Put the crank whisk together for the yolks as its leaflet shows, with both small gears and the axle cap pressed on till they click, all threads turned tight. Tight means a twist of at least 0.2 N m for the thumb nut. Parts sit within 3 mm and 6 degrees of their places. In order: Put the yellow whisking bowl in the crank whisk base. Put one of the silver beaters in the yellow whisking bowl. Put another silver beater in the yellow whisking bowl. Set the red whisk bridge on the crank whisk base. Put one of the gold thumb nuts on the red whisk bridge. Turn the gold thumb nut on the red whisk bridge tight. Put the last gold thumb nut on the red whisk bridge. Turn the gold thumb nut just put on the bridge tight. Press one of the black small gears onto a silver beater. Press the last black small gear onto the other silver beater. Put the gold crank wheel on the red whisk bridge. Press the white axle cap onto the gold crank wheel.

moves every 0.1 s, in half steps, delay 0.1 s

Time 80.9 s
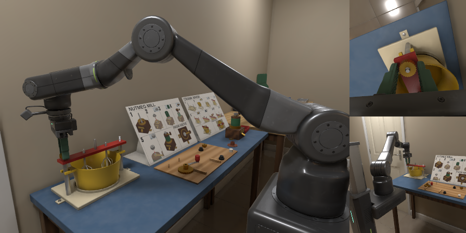C512 R409569420501600500431500572032e491481389

R503498501500380500500
R503496501500380500500
R503498501500380500500
R503498501500380500500
R503498501500380500500
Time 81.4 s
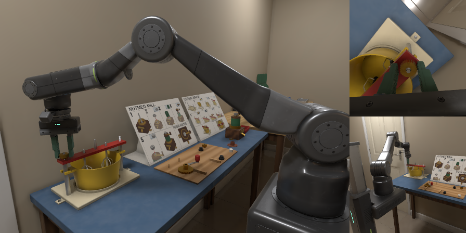C512 R409569420501600500405501470032e491481389

R503498501500382500500
R503498501500382500500
R503498501500380500500
R503498501500380500500
R503498501500380500500
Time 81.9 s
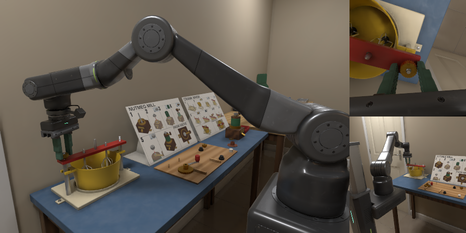C512 R409569420500600501484501401032e491481389

R503498501500380500500
R504498499500380500500
R504498499500380500500
R503496501500380500500
R502498499500382500500
